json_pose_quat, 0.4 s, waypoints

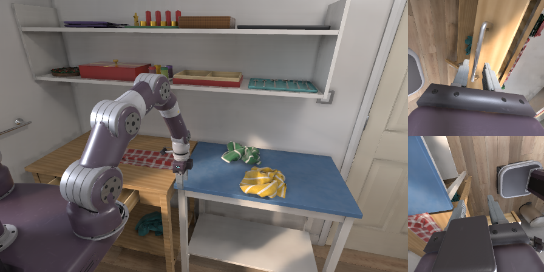R 476 -258 936, 1 0 -100, -100 0 -1, 52. L 171 298 740, 82 0 -58, 58 0 82, 33. Base. Camera -295 -534 1537, 88 21 -42, 23 -97 1
{"right": {"position": [0.476, -0.258, 0.936], "rotation": [0.004, -0.708, 0.706, -0.003], "gripper": 0.052}, "left": {"position": [0.171, 0.298, 0.740], "rotation": [0.326, 0.629, 0.627, 0.324], "gripper": 0.033}, "base": [0.000, 0.000, 0.000]}

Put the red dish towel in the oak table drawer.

{"right": {"position": [0.477, -0.256, 0.937], "rotation": [0.003, -0.723, 0.691, -0.003]}, "left": {"position": [0.175, 0.313, 0.754], "rotation": [0.303, 0.630, 0.633, 0.331], "gripper": 0.036}}
